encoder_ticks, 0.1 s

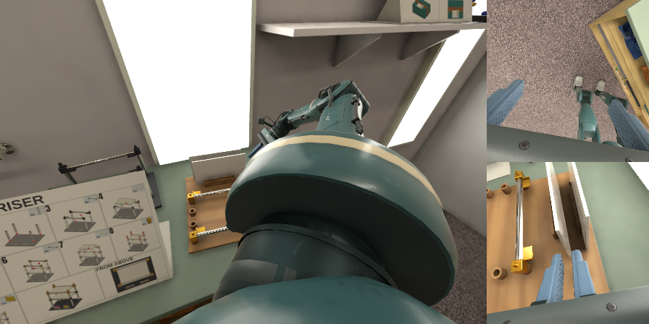R joints 40 93 -87 53 -5 69 -117, 308 -655 101, 53 46 -71, 66 -75 1, 13. L joints 120 68 -107 107 -76 97 -142, 415 339 300, 0 0 -100, 0 -100 0, 110. Torso joints 481. Base. Head -64 38. Camera 67 -77 571, 34 -71 -62, -90 -44 0
2505,3111,1053,2646,1986,2828,712,13,3409,2820,830,3266,1178,3150,437,110,481,0,0,2048,1320,2484

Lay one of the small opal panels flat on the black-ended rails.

2499,3095,1049,2662,1994,2796,707,13,3409,2820,830,3266,1178,3151,437,110,481,0,0,2048,1320,2484
